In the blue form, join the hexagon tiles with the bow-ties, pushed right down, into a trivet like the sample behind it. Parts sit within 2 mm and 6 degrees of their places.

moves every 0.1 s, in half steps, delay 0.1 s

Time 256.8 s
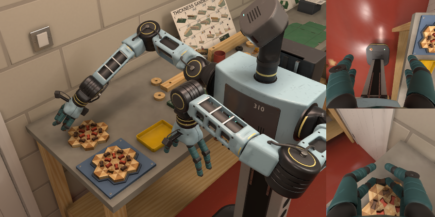C538 R391727519433574495493499600017t519483631i519516631m481517631r481483631e482658569 L508692435501600500430500572112t519566631i519434631m481434631r481566631e563651383

R553500429500454500500
R555498428499454498500r500506499
R558498429499454498500
R561498430499454498500m500494498
R561498432498454501500
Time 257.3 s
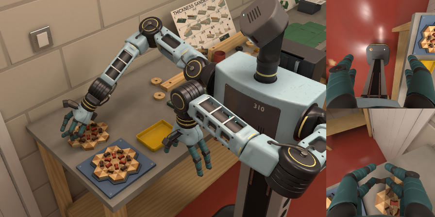C538 R402727503438574474460499592017t519483631i519516631m481518631r481483632e484655569 L508692435501600500430500572112t519566631i519434631m481434631r481566631e563651383

R564498433498454501500r500506498
R566498436499454498500
R569500437499454498500
R570500439499452498500m500493498
R570500439498452501500
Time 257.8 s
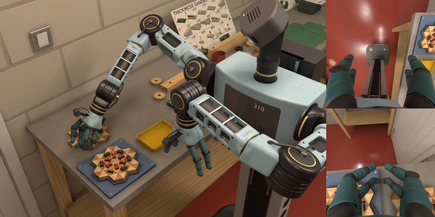C538 R414727490449575457435499576017t519483631i519516631m481517631r481483632e484654569 L508692435501600500430500572112t519566631i519434631m481434631r481566631e563651383

R571498441498454501500
R574502443500454500500r500506497
R575506445499454498500e489518497
R573510449499456498500
R566514454499460498500m500493498r500507498
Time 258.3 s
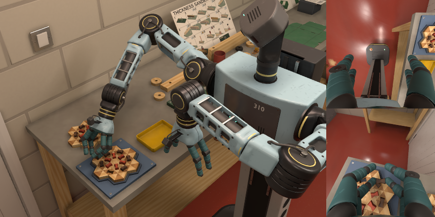C538 R431728476469575441411499546017t519483631i519516631m481517631r481483631e483655568 L508692435501600500430500572112t519566631i519434631m481434631r481566631e562651383

R556522464500468500500
R545526474500476500500
R528526485500484500500
R514522493
R505514497m500492498
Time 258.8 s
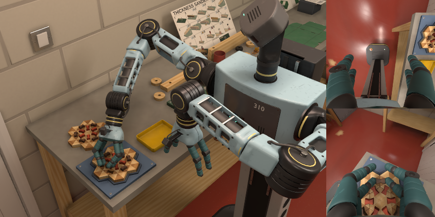C538 R440733470481575436404500528017t519483631i519516631m481517631r481483631e481658567 L508692435501600500430500572112t519566631i519434631m481434631r481566631e563651383

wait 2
Rr500508498
hold
R503500501m500493497
R503504501498502501500
R500508500r500508497
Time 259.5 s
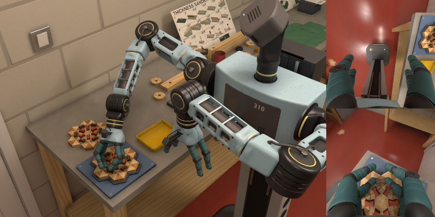C538 R441735470482575436404500527017t519483631i519516631m481517631r481483631e480659567 L508692435501600500430500572112t519566631i519434631m481434631r481566631e563651383

R502510499m500492497
R502508499
R503508501r500508497
R503508501
R503508501
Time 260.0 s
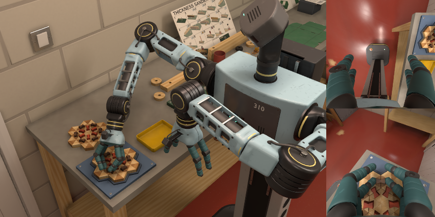C538 R440737470481574436404500528017t519483631i519516631m481517631r481483631e479660567 L508692435501600500430500572112t519566631i519434631m481434631r481566631e563651383

R502506499
R502506499
R502506499
hold
Rr500509497
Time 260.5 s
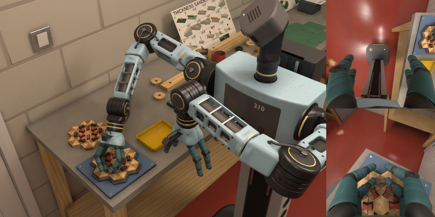C538 R440739470481574436404500528017t519483631i519516631m481517631r481483631e479661566 L508692435501600500430500572112t519566631i519434631m481434631r481566631e563651383

hold
hold
Rt500494500i500507500m500499498r500501498
Rm500500498r500500498
Rt500495500m500501498r500499498
Rm500501499r500499499
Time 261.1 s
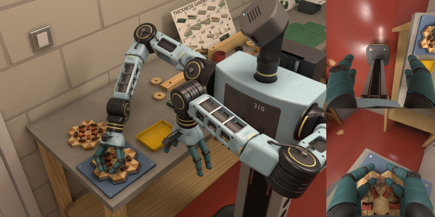C538 R440739470481574436404500528025t519479631i519521631m481518630r481482630e479661566 L508692435501600500430500572112t519566631i519434631m481434631r481566631e563651383

Rm500502500r500498500
Rm500503501r500497501
Rm500504501r500496501
Rm500503501r500497501
Rm500502501r500498501
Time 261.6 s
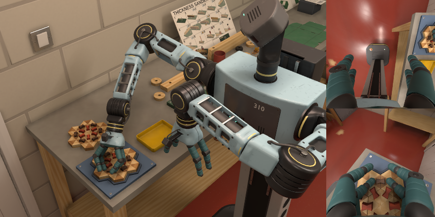C538 R440739470481574436404500528030t519477631i519523631m481522630r481479630e479661566 L508692435501600500430500572112t519566631i519434631m481434631r481566631e563651383

hold
R503492501
R503476501502502499500
R500468504505506497500
R497474506515510494500
R492486511523516492500
R489494513530522489500
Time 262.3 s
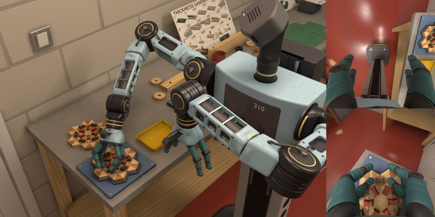C538 R440735471480577439405500531030t519477631i519523631m481523631r481477631e479659567 L508692435501600500430500572112t519566631i519434631m481434631r481566631e563651383

R488496515532526488500
R489498517533526485500
R493498517533526485500
R495500516534526482500
R499500516533526481500
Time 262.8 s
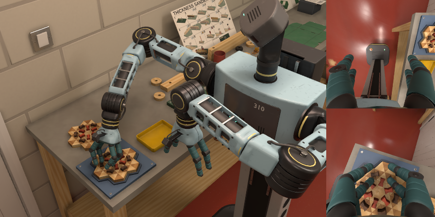C538 R437735475481591464413501549030t519477631i519523631m481523631r481477631e475667563 L508692435501600500430500572112t519566631i519434631m481434631r481566631e562651383

R503504514532526479500
R506506512530526480500
R510506511529524478500
R512506510527522479500
R513504507522520482500
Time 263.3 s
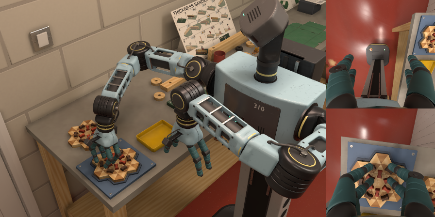C538 R437736478490598486423501563030t519477631i519523631m481523631r481477631e470676557 L508692435501600500430500572112t519566631i519434631m481434631r481566631e563651383

R511506503518516486500
R508508503512512489500
R507510501
R505512502
R505514502
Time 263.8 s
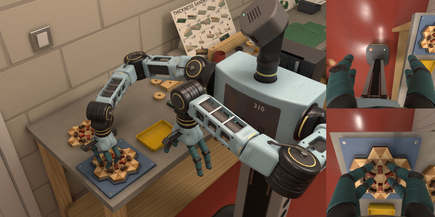C538 R439738479500600499430501572030t519477631i519523631m481523631r481477631e467683551 L508692435501600500430500572112t519566631i519434631m481434631r481566631e562651383

R503512501
R503508501
hold
R502502499
R502496499
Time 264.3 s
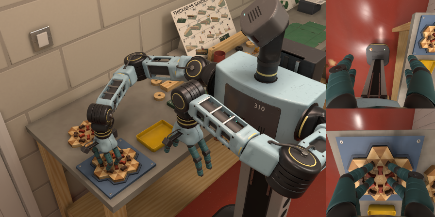C538 R439740480500600499430500572030t519477631i519523631m481523631r481477631e467683551 L508692435500600500430500572112t519566631i519434631m481434631r481566631e562651383

R508488498500500500500
R522484495
R535486493
R543494491
R538500491
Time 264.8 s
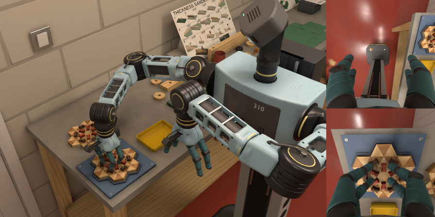C538 R443738479500600499431500572030t519477631i519523631m481523631r481477631e467683551 L508692435501600500430500572112t519566631i519434631m481434631r481566631e562651383

hold
hold
hold
hold
R504504500
R504508500
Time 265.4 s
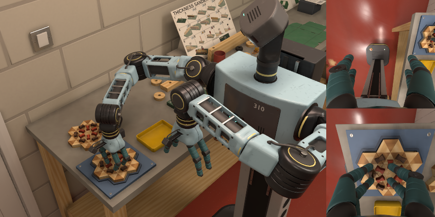C538 R446738478500600499430500572030t519477631i519523631m481523631r481477631e468683552 L508692435501600500430500572112t519566631i519434631m481434631r481566631e562651383

R503512501
R502510499
hold
hold
R503498501
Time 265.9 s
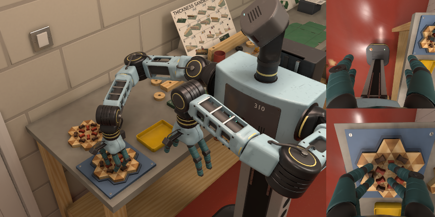C538 R446740478500600499430500572030t519477631i519523631m481523631r481478631e468683551 L509692436500600500430500572112t519566631i519434631m481434631r481566631e562651383

R503490505
R508486525r500499501
R515484546r500499500
R522490563
R523498565
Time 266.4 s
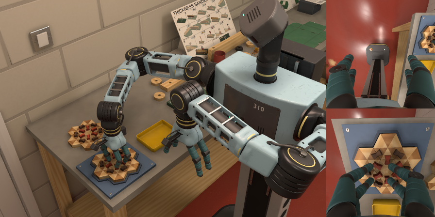C538 R448738484500600499430500572030t519477631i519523631m481523631r481477631e470676557 L508692435501600500430500572112t519566631i519434631m481434631r481566631e562651383

R518506547
R510512524
R503512505
R502510499
hold
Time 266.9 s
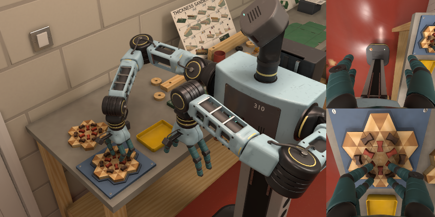C538 R450740490500600500430500572030t519477631i519523631m481523631r481477631e473670561 L508692435501600500430500572112t519566631i519434631m481434631r481566631e563651383

hold
R503498501
R500492500r500501500
R488486504
R474484507
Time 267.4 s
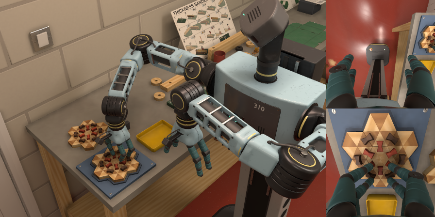C538 R449739490500600500430500572030t519477631i519523631m481523631r481477631e473670561 L508692435501600500430500572112t519566631i519434631m481434631r481566631e562651383

R464490510r500500501
R464498510
R476506506
R488510504
R499512503r500500499
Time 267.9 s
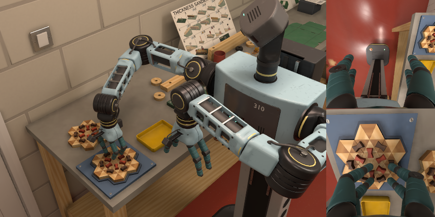C538 R443739491500600499430501572030t519477631i519523631m481523631r481477632e473671561 L508692435501600500430500572112t519566631i519434631m481434631r481566631e563651383

R503510501
hold
hold
R503498501
R503492501
R503490501r500499501
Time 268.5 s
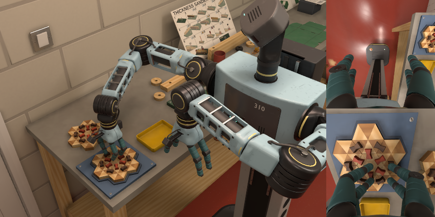C538 R442740492500600500430500572030t519477631i519523631m481523631r481477631e473671561 L508692435501600500430500572112t519566631i519434631m481434631r481566631e562651383

Rr500500501
hold
hold
hold
R504480498t500494500i500506500m500506500r500494499
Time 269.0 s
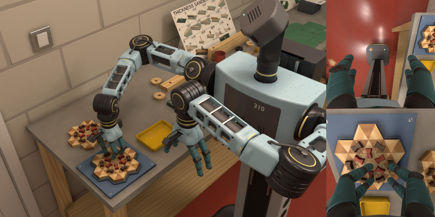C538 R443739492500600499430500572030t519477631i519523631m481523631r481477631e473670561 L508692435501600500430500572112t519566631i519434631m481434631r481566631e563651383

R502458499t500482500i500518500m500518500r500482499
R490434507500504500500t500481500i500519500m500519500r500481500
R473422518500510500500
R445424533502520499500
R423432547502528499500
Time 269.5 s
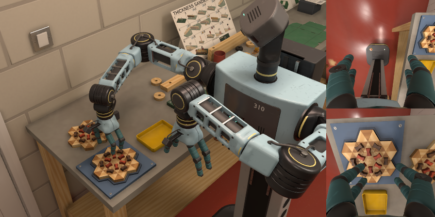C538 R440728493500600499433500574067t519458631i519541631m481541631r481459631e474668562 L508692435501600500430500572112t519566631i519434631m481434631r481566631e563651383

R416452551500530500500
R423468547501528502500
R439482539501522502500
R456488528501516502500
R475494517501510502500
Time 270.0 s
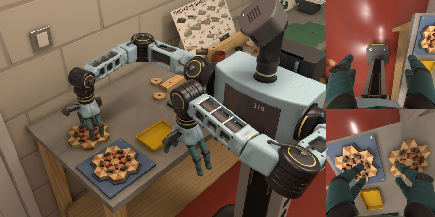C538 R423719503501600499449501586069t519457631i519543631m481542631r481458631e473668561 L508692436501600500430500572112t519566631i519434631m481434631r481566631e563651383

hold
hold
hold
hold
hold
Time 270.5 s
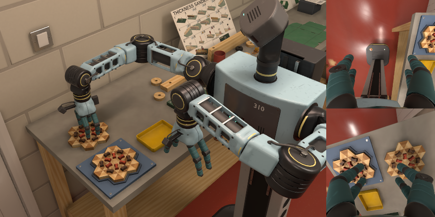C538 R421719504500600500452500587069t519457631i519543631m481542631r481458631e473669561 L508692435501600500430500572112t519566631i519434631m481434631r481566631e563651383

hold
hold
hold
hold
